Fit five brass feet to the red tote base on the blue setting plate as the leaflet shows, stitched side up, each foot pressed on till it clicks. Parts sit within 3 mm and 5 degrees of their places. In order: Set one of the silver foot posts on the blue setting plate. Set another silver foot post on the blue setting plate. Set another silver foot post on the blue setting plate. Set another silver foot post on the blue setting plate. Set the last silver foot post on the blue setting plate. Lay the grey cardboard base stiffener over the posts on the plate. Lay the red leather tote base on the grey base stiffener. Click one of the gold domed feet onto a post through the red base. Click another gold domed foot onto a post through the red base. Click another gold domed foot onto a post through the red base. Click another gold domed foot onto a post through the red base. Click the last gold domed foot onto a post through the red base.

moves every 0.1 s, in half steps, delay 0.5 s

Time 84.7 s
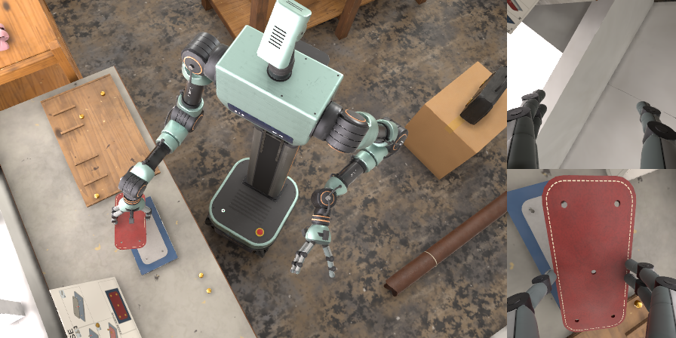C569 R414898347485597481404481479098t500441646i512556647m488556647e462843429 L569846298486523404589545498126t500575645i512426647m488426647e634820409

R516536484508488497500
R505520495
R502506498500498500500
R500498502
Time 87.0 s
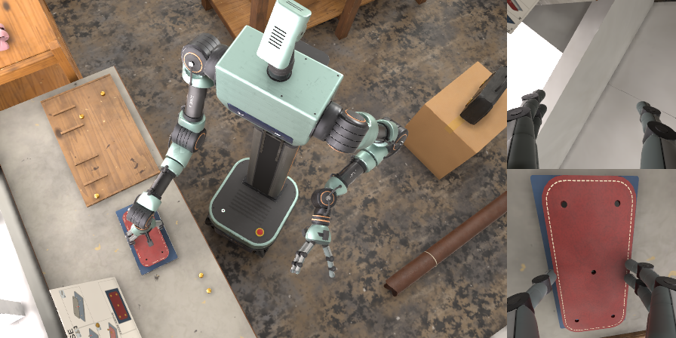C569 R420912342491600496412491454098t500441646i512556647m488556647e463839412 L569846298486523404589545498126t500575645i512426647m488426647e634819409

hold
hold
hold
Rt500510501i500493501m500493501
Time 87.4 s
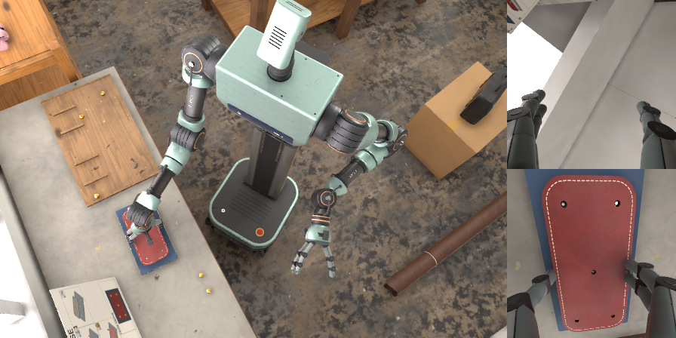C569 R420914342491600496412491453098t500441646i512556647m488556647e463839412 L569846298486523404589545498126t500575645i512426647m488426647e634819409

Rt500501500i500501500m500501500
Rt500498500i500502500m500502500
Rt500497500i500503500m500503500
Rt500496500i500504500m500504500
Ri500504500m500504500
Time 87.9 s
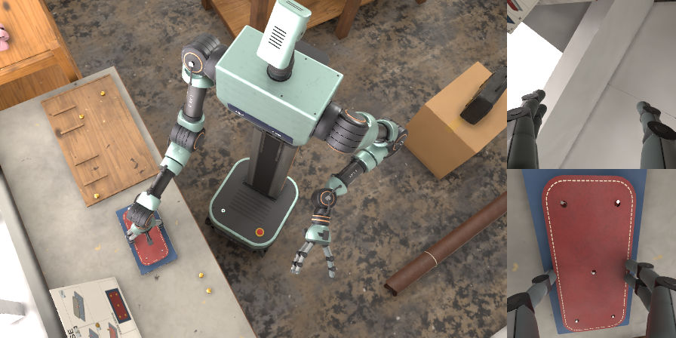C569 R420915342491600496412491454098t500441646i512556647m488556647e463839412 L569846298486523404589545498126t500575645i512426647m488426647e634819409

Rt500499500
hold
hold
hold
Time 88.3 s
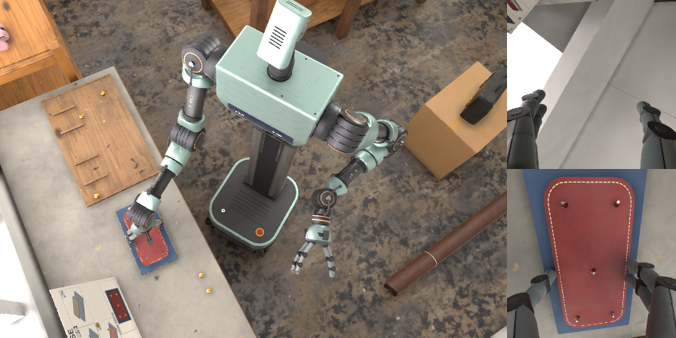C569 R420915342491600496412491454104t500438646i512559647m488559647e463839412 L569846298486523404589545498126t500575645i512426647m488426647e634819409

R502490502
R500482502t500501500
R500478502
R500482502
R500488502
hold
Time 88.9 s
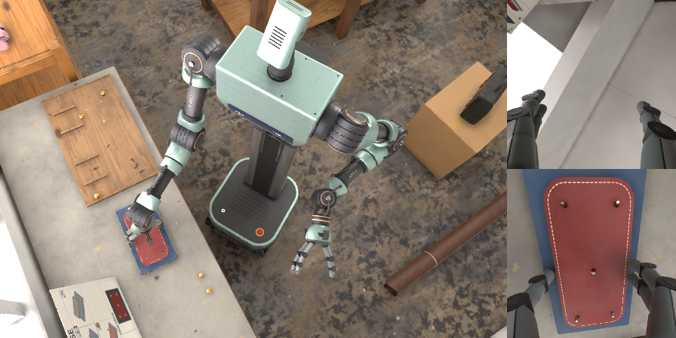C569 R420914342491600496412491454107t500437646i512561647m488561647e463839412 L569846298486523404589545498126t500575645i512426647m488426647e634819409

hold
R500482502t500504500i500496500m500497500
R501468504498500500500t500512500i500488500m500489500
R501462510488500504500m500489500
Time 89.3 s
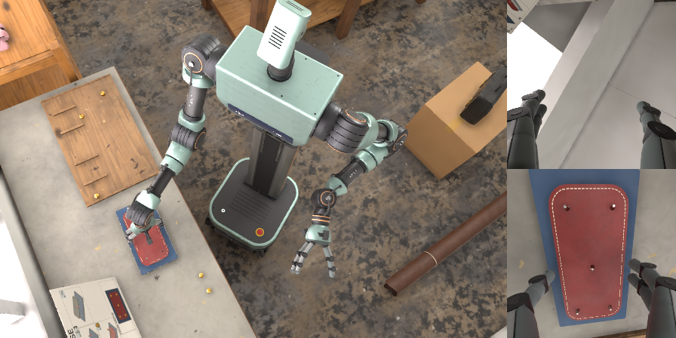C569 R420911342491600496412491454106t500438646i512561647m488561647e463839413 L569846298486523404589545498126t500575645i512426647m488426647e634819409

R501468522479502507500t500509500i500489500m500489500
R500476544471504510500i500488495m500489496
R498482561469504510500t500504500i500488492m500489493
R499490563479504507500t500505499i500487486m500487487
R497494553488504504500t500508495i500488488m500488487
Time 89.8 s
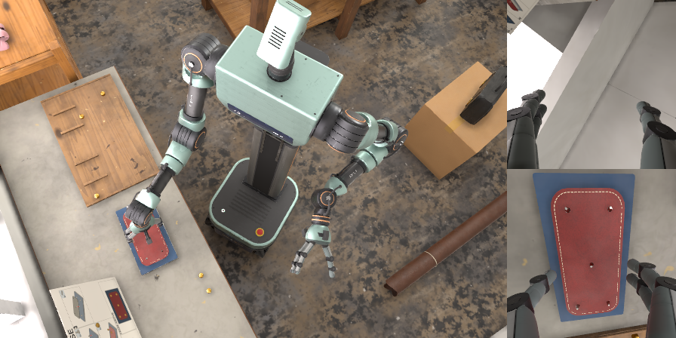C569 R420907342491599495412490454093t500445646i512554647m488555647e465840416 L569846298486523404589545498126t500575645i512426647m488426647e634819409

R498498531t500509492i500489492m500489491
Rt500509489i500490497m500490496
Rt500511488i500494499m500491499
R500500500500500500500t500509492i500495500m500495500
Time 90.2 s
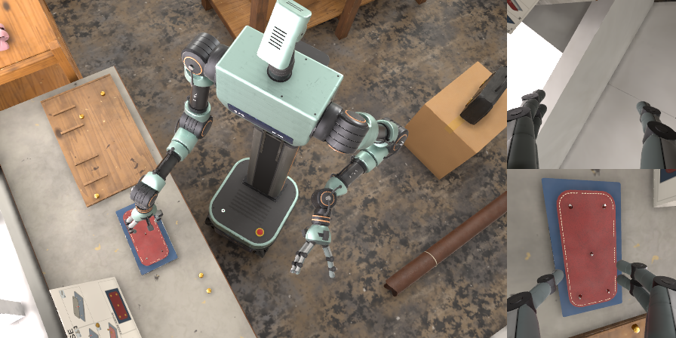C569 R420902352484596475412475460068t500452646i512537639m488538640e470845435 L569846298486523404589545498126t500575645i512426647m488426647e634819409

Rt500508496i500495500m500495500
Rt500506499m500496500
Rt500505500 B500500499
Rt500507500 B500496493
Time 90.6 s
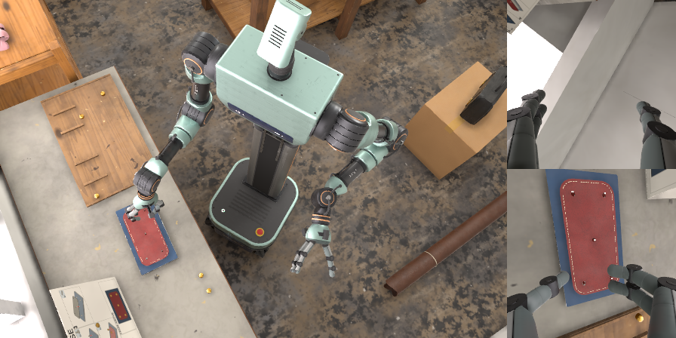C569 R420902356483595474412473461045t500463636i512525631m488526631e470846440 L569846298486523404589545498126t500575645i512426647m488426647e634820409

Rt500504499i500499499m500499499 B500491482
Rt500506497i500496498m500497498 B500484469
Rt500500499i500499499m500499499 B499478457
Rt500503499i500497499m500497499 B498472446
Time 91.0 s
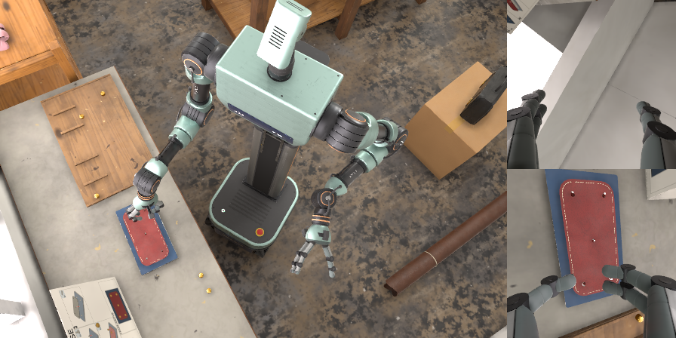C569 R420902356483595474412473461030t500473630i512520631m488520631e470846440 L569846298486523404589545498126t500575645i512426647m488426647e634820409

Rt500500501i500502501m500502501 B498468437
Rt500500501m500502501 B498464429
B497461423
B497460420
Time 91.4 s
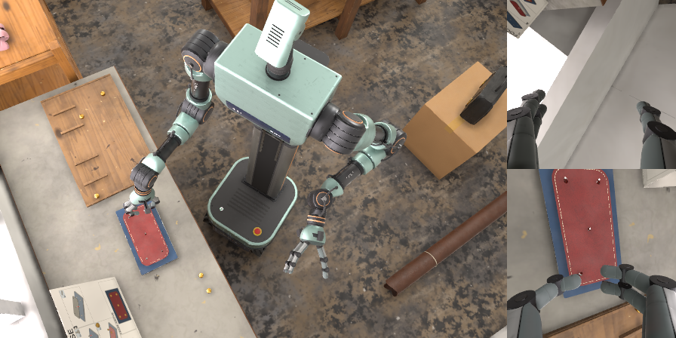C569 R413902365481595475410473467021t500480628i512518630m488518630e466845448 L558847298480523405589545492126t500575645i512426647m488426647e627820404

B496459416
B497459418
B497460421
B497462425
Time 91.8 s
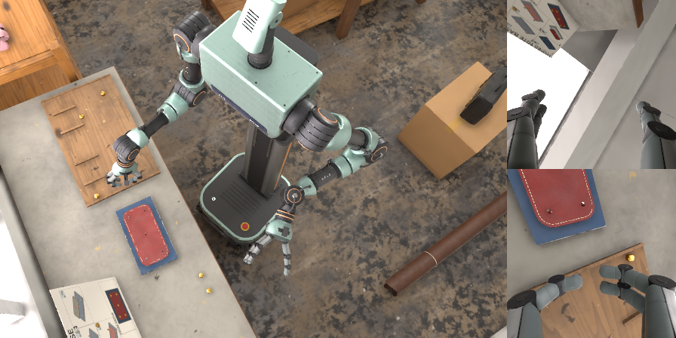C569 R391902397477595479405473484022t500480629i512519630m488519630e460846470 L522846305463523410586545476126t500575645i512426647m488426647e609820395

B497466431
B498470441
B499475451
B499481461
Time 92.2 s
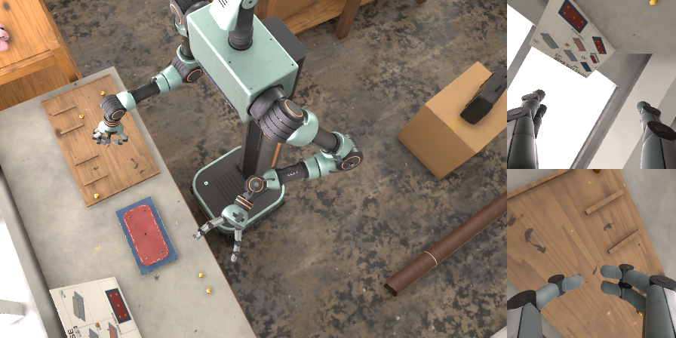C569 R374902448472595485404474509023t500480629i512519630m488519630e458846497 L476846325441523422577545455126t500575645i512426647m488426647e586819390

B500488474
B500494487
hold
hold
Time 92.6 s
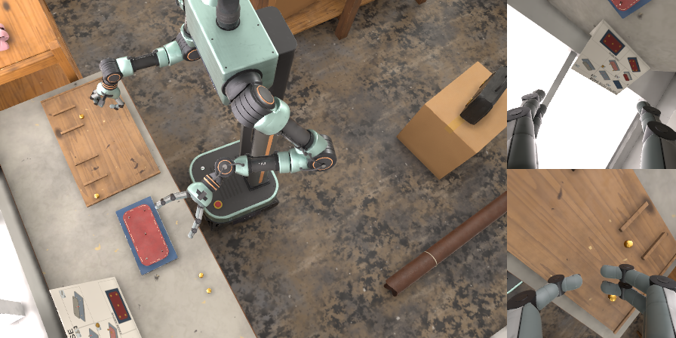C569 R369902484470595490407474526023t500480629i512519630m488519630e461846518 L448846345429523434568545442126t500575645i512426647m488426647e569820390

hold
hold
hold
R492502513500502500500
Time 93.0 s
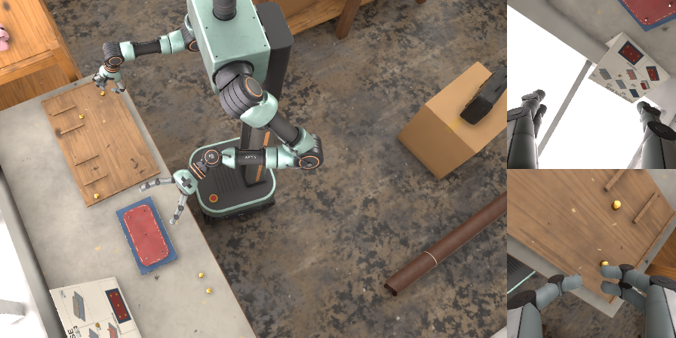C569 R369902494470595492408474530023t500480629i512519630m488519630e463846523 L441846351425523438565545439126t500575645i512426647m488426647e564820390

R485504522500504502500
R478512529500506502500
R476520532500506502500
R479522525500506502500
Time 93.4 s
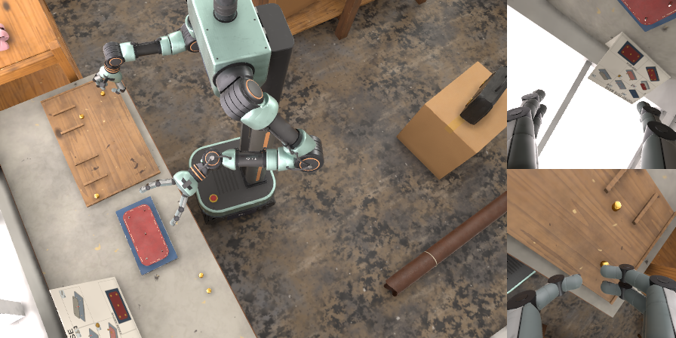C569 R370902493470595492408473530023t500480629i512519630m488519630e463846523 L442846350425523438565545439126t500575645i512426647m488426647e564820389

R486518518
R495510509500502500500
hold
hold
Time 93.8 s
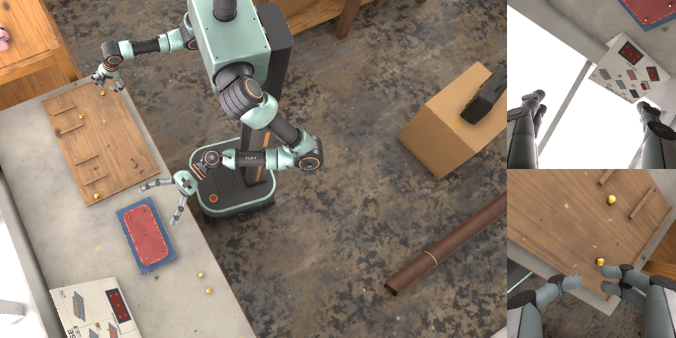C569 R366904498469595493410473533023t500480629i512519630m488519630e459845526 L442846351425523438565545439126t500575645i512426647m488426647e564819389

hold
hold
hold
R502498500
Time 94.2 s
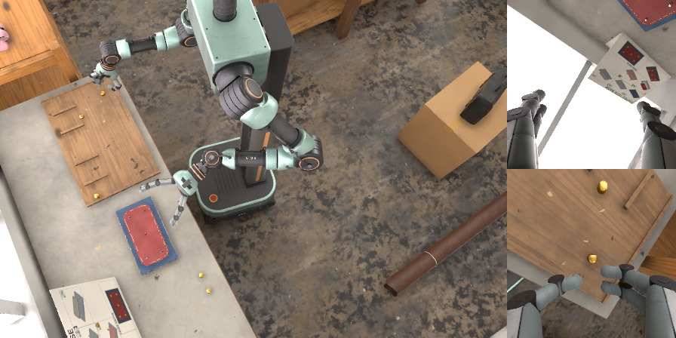C569 R363907501468595494410472535023t500480629i512519630m488519630e458845527 L442846351425523438565545439126t500575645i512426647m488426647e564819389

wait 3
R494510497503504490500
R485522494503508477500
R478530489504510467500
R476536489503510465500
R479538491504510467500
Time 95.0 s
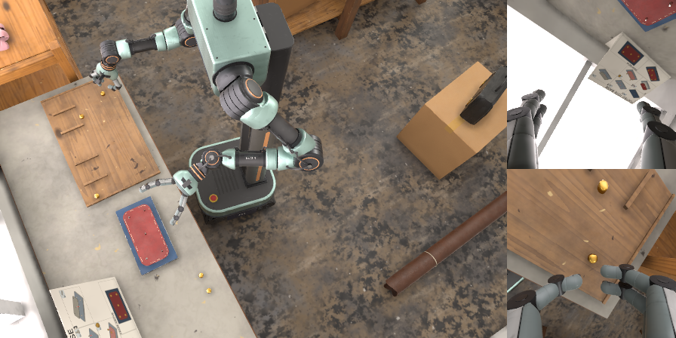C569 R363907501468595494411472535023t500480629i512519630m488519630e458845527 L442846351425523438565545439126t500575645i512426647m488426647e564820389

R487538496504508473500
R496530499502506484500
R502522500
hold
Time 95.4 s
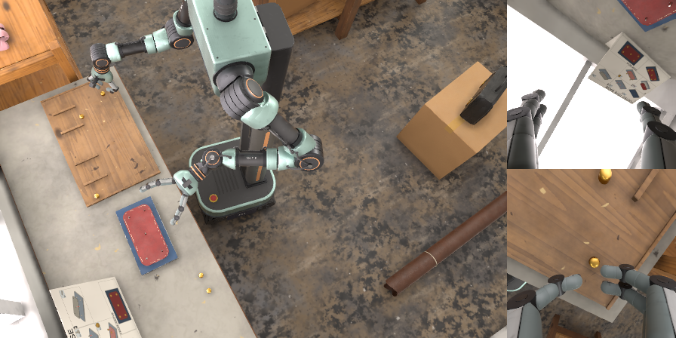C569 R360913499487599498409489540023t500480629i512519630m488519630e443841521 L442846351425523438565545439126t500575645i512426647m488426647e564819389

hold
R502498502
hold
Rt500505500i500496500m500496500
